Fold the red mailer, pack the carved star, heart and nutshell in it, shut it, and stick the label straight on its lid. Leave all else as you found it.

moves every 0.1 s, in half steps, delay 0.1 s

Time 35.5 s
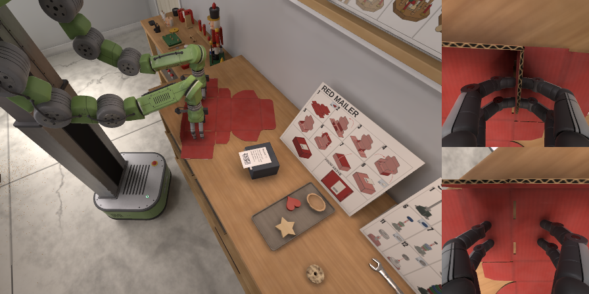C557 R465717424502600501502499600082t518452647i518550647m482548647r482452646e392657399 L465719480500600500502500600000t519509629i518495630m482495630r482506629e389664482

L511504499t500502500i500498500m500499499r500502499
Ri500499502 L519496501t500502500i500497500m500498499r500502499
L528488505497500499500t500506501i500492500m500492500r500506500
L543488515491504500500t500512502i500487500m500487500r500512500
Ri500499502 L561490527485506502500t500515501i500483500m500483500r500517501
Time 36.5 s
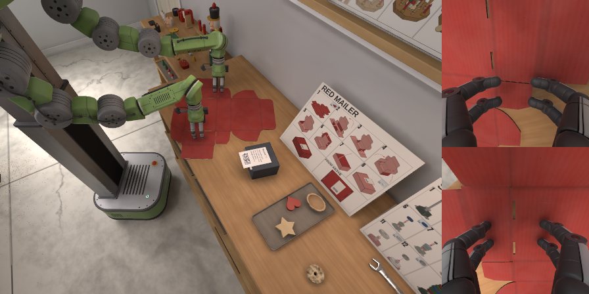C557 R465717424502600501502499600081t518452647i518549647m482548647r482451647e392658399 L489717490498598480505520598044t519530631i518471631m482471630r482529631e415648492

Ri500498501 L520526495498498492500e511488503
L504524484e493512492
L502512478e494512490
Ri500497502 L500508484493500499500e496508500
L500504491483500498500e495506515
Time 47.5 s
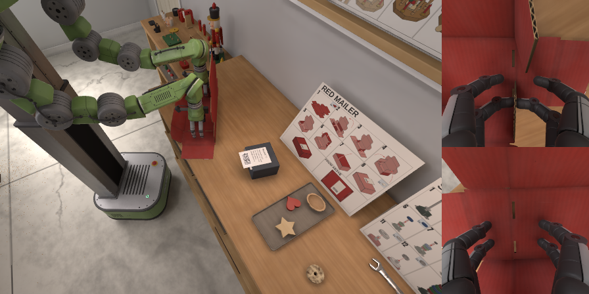C557 R465715424500600499504501600079t518452647i518547646m482548647r482453647e392656400 L469713481502600500505500600046t518536638i518474641m482493630r482508627e391657482

R490448515501498497500t500510491i500488489m500489490r500511489
R477434532499498487500t500512488i500487486m500487487r500513486
R460434548500498475500t500512488i500488488m500488487r500511488
R438450553505498472500t500509492i500489493m500489492r500511493
R420470550508498474500i500490497m500489496r500510497
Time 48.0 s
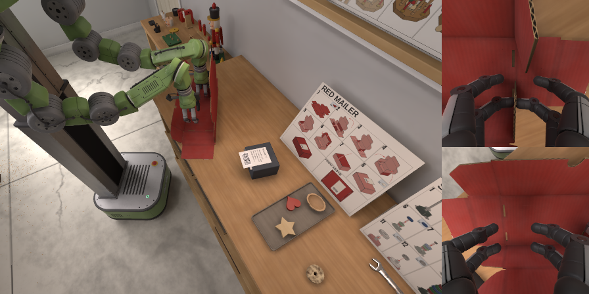C557 R459701432514599500503499600046t518469633i518531632m482531632r482469632e384656401 L469713481502600500505500600046t518536638i518474641m482493630r482508627e391657482

R412488543512496477500t500503498i500490499m500490499r500510499
R407500539513496479500t500504500i500488500m500488500r500512500
R403506537514496480500t500505500i500495500m500493500r500505500
R403510537515494482500t500507500i500495500m500495500r500505500
R414522542516494484500t500510500i500497500m500497500r500503500
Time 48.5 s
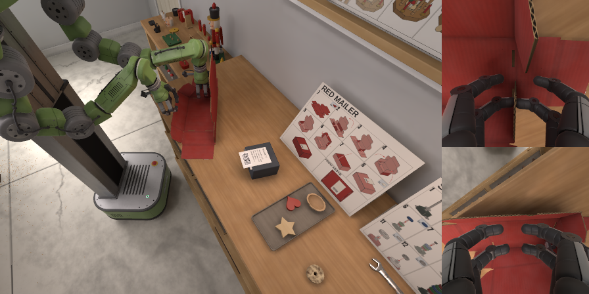C557 R434698444535593512498487599025t518476631i518517630m482517630r482483631e358665393 L469713481501600500505500600046t518536638i518474641m482493630r482508627e391657482

R433534548520492486500t500501500i500497499m500497499r500504499
R463550553521490493500t500505497i500488494m500488494r500512494
R494562554521490497500t500503500i500499500m500499500r500501500
R522554550520492503500t500505501i500502502
R539534540516492504500t500504499i500498499m500497499r500503499
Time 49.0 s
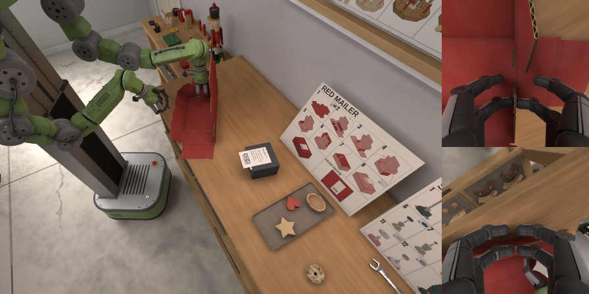C557 R423710458541586531490471595010t518484630i518510628m482510628r482490628e346671384 L469713481501600500505500600046t518536638i518474641m482493630r482508627e391657482

R557506527514494508500t500501500i500502501m500502501r500498501
R570488513510496513500i500502501
R571482503505498518500m500504502r500495502
R562486499502500520500r500497502
R538492499r500497502
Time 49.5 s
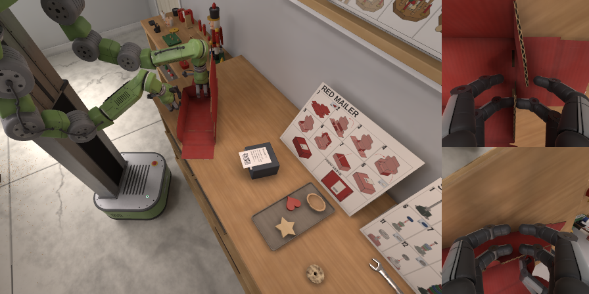C557 R438710463530587540490461592011t518486630i518513630m482513630r482487630e357670393 L469713481502600500505500600046t518536638i518474641m482493630r482508627e391657482

R516496500500500504500
hold
Rr500499500
Lt500494501i500506502
Lt500482500i500508501
Lt500484501i500514495
